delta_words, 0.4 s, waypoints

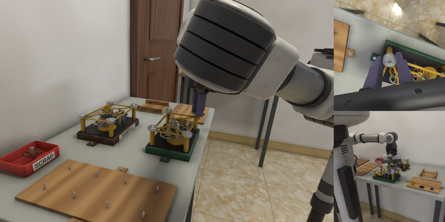R 107 209 616, 0 100 0, 29 0 -96, 24. Base. Camera 294, 2 33 94, 100 -6 0

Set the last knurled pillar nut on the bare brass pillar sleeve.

R down 1 cw 43 close 5 B500500500
